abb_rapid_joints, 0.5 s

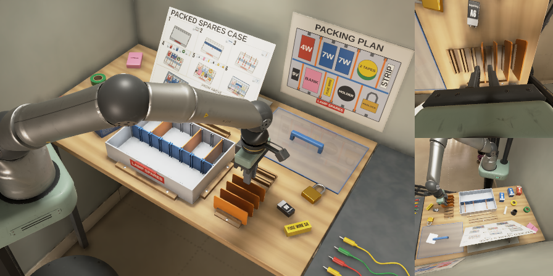R joints 58 55 45 86 -43 57 -112, 555 -292 84, 0 0 -100, -93 -37 0, 17. Torso joints 533. Base. Camera -4 -884 1016, 41 59 -70, 83 -56 1
MoveAbsJ [57.5,54.9,44.7,86.3,-43.4,57.0,-112.2], vmax, fine, tool0;
g_MoveTo 16.9;
Set_torso [533.4];
Set_base [0.0,0.0,0.0];

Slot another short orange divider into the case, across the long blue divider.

MoveAbsJ [56.6,57.3,42.9,86.4,-44.7,54.5,-111.4], vmax, fine, tool0;
g_MoveTo 0.0;
